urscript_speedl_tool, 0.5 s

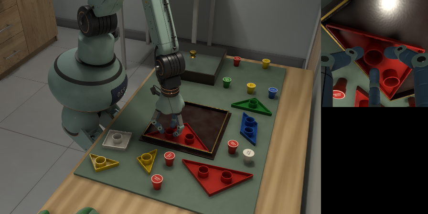R 33 805 967, 2 100 -3, 99 -1 15, 38, tips 0 -27 146, 22 13 146, -24 14 147. Base. Camera 857, 0 59 81, 100 0 0

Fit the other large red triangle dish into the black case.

speedl(in_tool([-0.156, 0.061, -0.055, 0.01, 0.02, 0.38]), a=5)
rq_move(171)
set_thumb([0.000, 0.000, 0.000])
set_index([-0.002, 0.001, 0.000])
set_middle([0.002, -0.001, 0.000])
set_base([0.000, 0.000, 0.000])
